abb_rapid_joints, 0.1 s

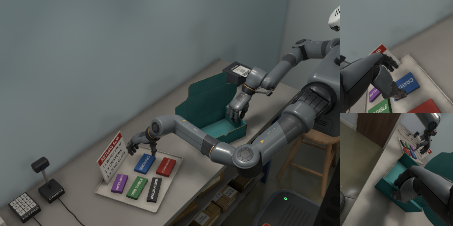R joints 52 41 -74 125 46 -56 22, 400 88 65, 0 -1 -100, 29 96 -1, 5, tips 17 37 124, 25 58 125, 6 57 125, -13 56 121. L joints 17 69 -20 88 52 -54 32, 615 517 79, 0 0 -100, -97 -26 0, 68, tips 17 -4 123, 27 -89 125, 6 -89 125, -16 -90 121. Torso joints 658. Camera -162 1241 1165, 50 -58 -64, -78 -62 -4
T_ROB_R: MoveAbsJ [51.7,41.4,-74.2,125.2,46.4,-55.9,21.8], vmax, fine, tool0;
T_ROB_R: g_MoveTo 4.5;
T_ROB_R: Set_thumb [17.1,36.5,123.9];
T_ROB_R: Set_index [24.5,58.2,124.7];
T_ROB_R: Set_middle [5.6,56.9,124.9];
T_ROB_R: Set_ring [-13.4,55.9,120.6];
T_ROB_L: MoveAbsJ [17.1,68.7,-20.3,88.3,51.7,-53.8,32.4], vmax, fine, tool0;
T_ROB_L: g_MoveTo 68.3;
T_ROB_L: Set_thumb [17.0,-4.3,123.4];
T_ROB_L: Set_index [27.4,-88.8,124.9];
T_ROB_L: Set_middle [5.6,-89.4,124.6];
T_ROB_L: Set_ring [-16.4,-89.8,121.0];
Set_torso [658.0];

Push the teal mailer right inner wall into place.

T_ROB_R: MoveAbsJ [52.8,41.1,-73.8,123.3,49.1,-54.9,19.3], vmax, fine, tool0;
T_ROB_R: g_MoveTo 0.0;
T_ROB_R: Set_thumb [19.1,53.8,117.8];
T_ROB_R: Set_index [23.5,49.5,121.7];
T_ROB_R: Set_middle [5.6,50.1,122.1];
T_ROB_R: Set_ring [-13.4,54.0,119.9];
T_ROB_L: MoveAbsJ [17.2,68.7,-20.4,88.2,51.7,-53.8,32.3], vmax, fine, tool0;
T_ROB_L: Set_thumb [17.1,-4.5,123.1];
T_ROB_L: Set_index [27.9,-88.7,124.9];
T_ROB_L: Set_middle [5.6,-89.6,124.6];
T_ROB_L: Set_ring [-16.7,-89.0,121.1];
